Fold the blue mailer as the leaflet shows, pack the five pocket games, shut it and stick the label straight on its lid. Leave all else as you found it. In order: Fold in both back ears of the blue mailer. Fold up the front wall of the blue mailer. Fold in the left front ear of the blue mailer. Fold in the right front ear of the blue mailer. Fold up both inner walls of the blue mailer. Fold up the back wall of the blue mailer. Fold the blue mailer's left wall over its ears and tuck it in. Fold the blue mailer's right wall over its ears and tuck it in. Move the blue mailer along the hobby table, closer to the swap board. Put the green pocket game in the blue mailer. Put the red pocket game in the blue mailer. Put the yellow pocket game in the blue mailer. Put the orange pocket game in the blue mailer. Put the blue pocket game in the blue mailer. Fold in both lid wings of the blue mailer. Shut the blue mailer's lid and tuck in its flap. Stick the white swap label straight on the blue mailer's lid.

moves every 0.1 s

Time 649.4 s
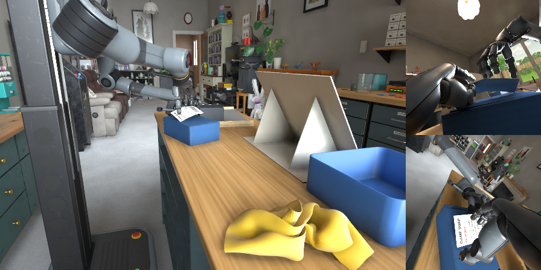C516 R480541493501599517509483598066t517507624i527589625m506590625r484588621e448483379 L488552517534541415454586523020t525433609i529398625m506396625r487460566e385518574

R490505515t500504500i500495500m500495500r500495500
R492506513i500495500m500495500r500495500
R494508509t500504500i500495500m500495500r500495500
R496510506i500495500m500495500r500495500
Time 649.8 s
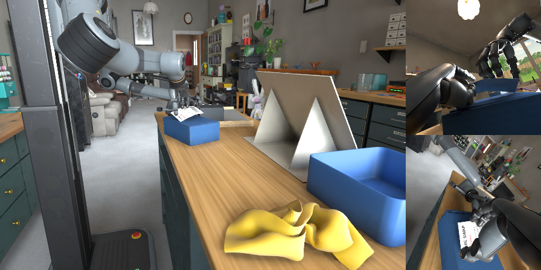C516 R477544498501599517509483598056t517511624i527583625m506584625r484582621e447490382 L488552517534541415454586523020t525433609i529398625m506396625r487460566e385518574

R498510503t500503500i500495500m500495500r500495500 L499501500
R500509501t499503500i500495500m500495500r500495500 L499502500
R500509500t499504500i500495500m500495500r500495500 L499502501
R500508501i500495500m500495500r500495500 L498502501
